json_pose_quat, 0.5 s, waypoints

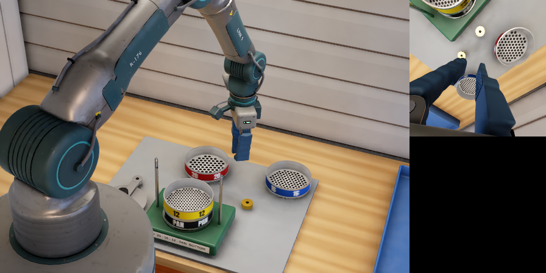R 527 -336 155, -1 1 -100, 98 19 -1, 24. Base. Camera -834 -267 1203, 80 1 -60, 3 -100 2
{"arm": {"position": [0.527, -0.336, 0.155], "rotation": [0.007, -0.635, -0.773, 0.001], "gripper": 0.024}, "base": [0.000, 0.000, 0.000]}

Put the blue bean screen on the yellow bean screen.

{"arm": {"position": [0.596, -0.414, 0.117], "rotation": [0.004, -0.355, -0.935, -0.003]}}
